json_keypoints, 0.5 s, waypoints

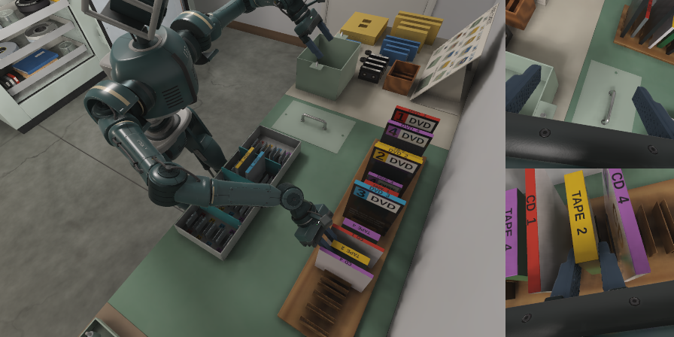R 731 -249 92, 70 -10 -70, -14 -99 0, 22. L 484 380 294, 70 0 -71, -1 -100 0, 110. Base. Camera 715 -613 892, -31 52 -79, 90 43 -7
{"right": {"points": [646.5, -236.4, 176.5, 733.7, -228.1, 91.9, 727.8, -269.3, 92.1]}, "left": {"points": [399.6, 380.8, 378.8, 483.6, 315.5, 293.4, 484.4, 445.4, 293.7]}, "base": [0.0, 0.0, 0.000]}

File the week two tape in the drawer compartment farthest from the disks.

{"right": {"points": [638.1, -234.7, 198.5, 723.8, -237.2, 114.0, 721.0, -257.0, 114.1]}, "left": {"points": [399.5, 380.8, 378.7, 483.5, 315.5, 293.3, 484.3, 445.5, 293.6]}}
